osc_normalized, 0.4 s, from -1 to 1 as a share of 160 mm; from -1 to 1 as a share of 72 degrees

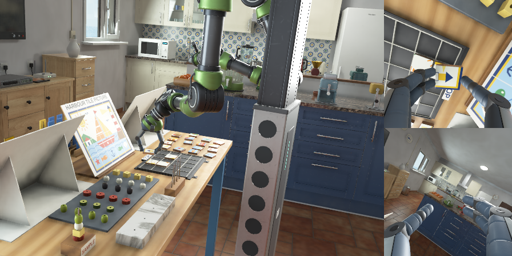R 386 -392 481, 43 -89 16, -78 -27 57, 54, tips 0 -36 145, 12 35 147, -12 35 147. L 395 33 76, 5 2 -100, 89 45 5, 44, tips 0 32 145, 12 -30 146, -12 -30 146. Base. Camera -377 1320 588, 40 -88 -26, -90 -43 9

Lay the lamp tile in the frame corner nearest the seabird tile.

[0.001, -0.002, -0.001, 0.000, 0.000, 0.000, 0.14, 0.000, 0.000, 0.000, 0.000, 0.000, 0.000, 0.000, 0.000, 0.000, 0.070, -0.690, -0.109, 0.014, -0.009, -0.155, 0.53, 0.000, 0.000, 0.000, 0.000, 0.000, 0.000, 0.000, 0.000, 0.000, 0.000, 0.000, 0.000]
